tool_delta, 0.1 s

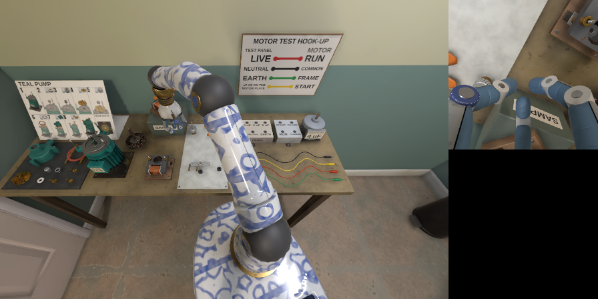R -222 595 567, 1 100 0, -100 1 2, 16, tips 0 -16 146, 14 8 147, -14 8 147. Camera 1549, 0 80 60, 100 0 0

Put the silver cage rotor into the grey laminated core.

R449478497500500501499i500500500m500500500
